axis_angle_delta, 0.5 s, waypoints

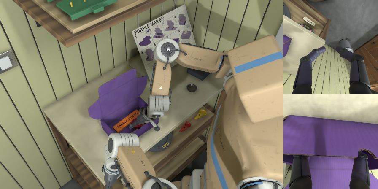R 425 -228 21, 37 -31 -88, 66 75 1, 52, tips 0 -31 146, 0 38 146. L 483 128 113, 17 -7 -98, 6 100 -5, 27, tips 0 22 146, 0 -22 147. Base. Camera 317 525 1053, 8 -67 -74, -99 -11 0

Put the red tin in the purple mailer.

right position: 0.0 -0.3 0.0; rotation: 0.18 -0.65 0.74 0.1; gripper: 3.8; thumb: 0.0 1.7 -0.4; index: 0.0 -2.5 -0.5
left position: 0.0 0.0 0.0; gripper: 2.7; thumb: 0.0 0.0 0.0; index: 0.0 -0.1 0.0
base: 0.0 0.0 0.0
